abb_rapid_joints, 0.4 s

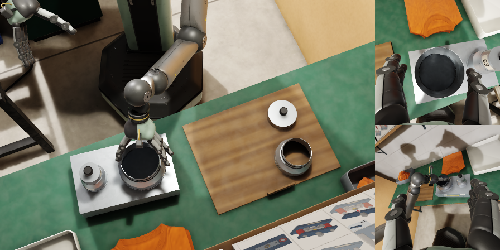R joints 88 72 -42 141 -68 4 -118, 482 -159 498, 66 57 -50, 44 -82 -36, 126, tips 0 -75 145, 23 74 147, 0 74 147, -23 74 147. L joints 35 -1 -21 93 -12 -93 124, 703 72 201, 57 0 -82, 1 -100 1, 126, tips 0 72 147, 23 -79 145, 0 -72 148, -23 -89 140. Torso joints 787. Base. Camera 1100 237 1642, -33 -2 -94, -3 100 -1
T_ROB_R: MoveAbsJ [88.2,72.3,-41.6,140.6,-67.8,4.1,-118.3], vmax, fine, tool0;
T_ROB_R: g_MoveTo 126.1;
T_ROB_R: Set_thumb [0.0,-75.3,145.1];
T_ROB_R: Set_index [23.0,73.6,146.7];
T_ROB_R: Set_middle [0.0,73.6,146.7];
T_ROB_R: Set_ring [-23.0,73.6,146.7];
T_ROB_L: MoveAbsJ [34.8,-0.7,-21.3,93.3,-12.5,-93.3,124.4], vmax, fine, tool0;
T_ROB_L: g_MoveTo 125.9;
T_ROB_L: Set_thumb [0.0,71.8,146.6];
T_ROB_L: Set_index [23.0,-79.4,144.9];
T_ROB_L: Set_middle [0.0,-71.7,147.8];
T_ROB_L: Set_ring [-23.0,-88.5,140.4];
Set_torso [787.3];
Set_base [0.0,0.0,0.0];

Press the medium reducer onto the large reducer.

T_ROB_R: MoveAbsJ [88.1,72.3,-41.6,140.6,-67.8,4.0,-118.3], vmax, fine, tool0;
T_ROB_L: MoveAbsJ [32.5,1.4,-12.0,99.5,-19.2,-98.0,126.9], vmax, fine, tool0;
T_ROB_L: g_MoveTo 126.1;
T_ROB_L: Set_thumb [0.0,74.8,145.6];
T_ROB_L: Set_index [23.0,-99.0,132.3];
T_ROB_L: Set_middle [0.0,-73.9,146.8];
T_ROB_L: Set_ring [-23.0,-100.2,131.9];
Set_base [-0.1,0.0,0.0];
